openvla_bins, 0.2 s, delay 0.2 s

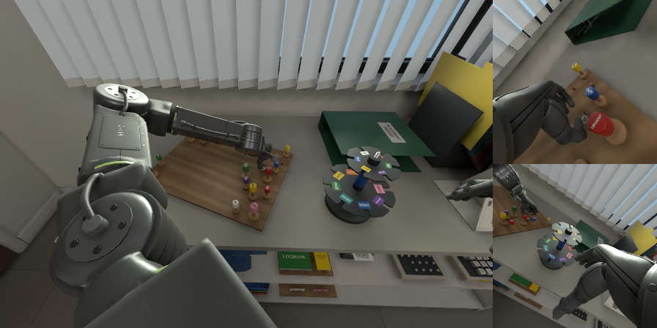R 379 93 340, -18 69 70, 8 -70 71, 81, tips 13 -10 103, 18 89 104, 3 90 105, -11 90 102, -24 88 86. L 63 -3 726, 2 69 72, -44 65 -62, 13, tips 14 -22 91, 14 -57 91, 6 -37 62, -8 -34 56, -18 -32 50. Base. Head 49 45. Camera 553, 0 -71 -71

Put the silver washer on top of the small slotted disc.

128 128 128 128 128 128 255 128 128 128 128 128 128 128 128 128 128 128 128 128 128 128 128 133 134 128 125 125 42 128 128 128 128 128 128 128 128 128 128 128 128 128 128 128 128 128 128 128 128
